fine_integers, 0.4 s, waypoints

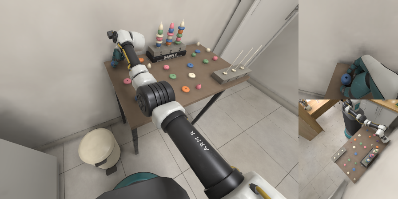R 807 24 18, -5 51 -86, 100 8 -1, 23, tips 15 20 124, 15 73 125, 6 44 74, -10 40 66, -21 39 59. Base. Head -14 37. Camera 208 -23 409, 59 -20 -79, -24 -97 7
80716,2440,1758,-18297,-19861,-4965,2311,1512,2031,12428,1484,7333,12533,633,4350,7364,-984,4023,6559,-2123,3869,5923,0,0,0,-2472,6401

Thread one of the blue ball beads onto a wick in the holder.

80701,2418,1701,-18306,-19860,-4967,1863,1483,2518,12429,1478,6833,12538,551,4355,7418,-984,4023,6659,-2077,3876,5909,7,-6,1,-2472,6401
